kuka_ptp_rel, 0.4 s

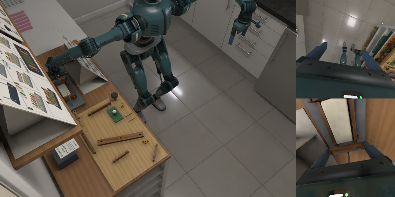R joints 140 66 83 85 54 48 -132, -112 -678 91, -18 2 -98, -11 -99 -1, 103. L joints 129 26 -119 65 124 -97 32, 540 210 391, 0 0 -100, 0 -100 0, 110. Torso joints 405. Base. Camera 1082 -952 1403, -44 39 -81, 65 76 1

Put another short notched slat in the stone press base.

R: PTP_REL {A1 0.36, A2 2.46, A3 2.46, A4 -0.95, A5 -0.01, A6 -3.36, A7 0.26}
R: GRIP(93.4)
